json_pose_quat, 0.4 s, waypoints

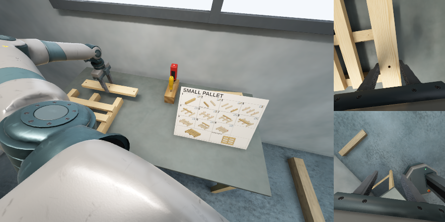R 423 -542 279, 0 0 -100, -91 40 0, 76. L 399 765 100, 0 1 -100, 92 40 0, 62. Base. Head 37 54. Camera 112 45 730, 47 36 -81, 61 -80 0
{"right": {"position": [0.423, -0.542, 0.279], "rotation": [0.001, -0.545, 0.838, -0.001], "gripper": 0.076}, "left": {"position": [0.399, 0.765, 0.100], "rotation": [0.002, -0.547, -0.837, -0.003], "gripper": 0.062}, "base": [0.000, 0.000, 0.000], "head": [0.650, 0.939]}

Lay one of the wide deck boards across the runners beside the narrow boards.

{"left": {"position": [0.217, 0.776, 0.101], "rotation": [0.000, -0.536, -0.844, 0.000], "gripper": 0.051}}
